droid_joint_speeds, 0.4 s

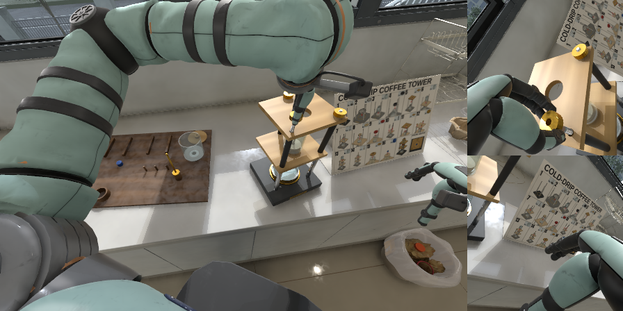R joints 64 84 -44 143 95 -99 107, 398 -227 1053, 0 0 -100, 100 0 0, 81, tips 13 -10 103, 18 89 104, 3 90 105. L joints 105 47 -68 114 109 -113 126, 460 30 1136, 0 -2 -100, -100 0 0, 21, tips 13 -23 104, 20 -56 105, 5 -57 105. Torso joints 262. Base. Head 22 45. Camera 123 29 1384, 58 27 -77, 37 -93 -4

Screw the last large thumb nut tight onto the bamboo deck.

[0.00, 0.00, 0.00, 0.00, 0.00, 0.00, 0.00, 0.00, 0.000, 0.000, 0.000, 0.000, 0.000, 0.000, 0.000, 0.000, 0.000, -0.06, -0.02, -0.05, 0.06, -0.12, 0.02, 0.04, 0.93, 0.000, 0.000, 0.000, 0.000, 0.000, 0.000, 0.000, 0.000, 0.000, 0.000, 0.000, 0.000, 0.000, 0.00, 0.00]
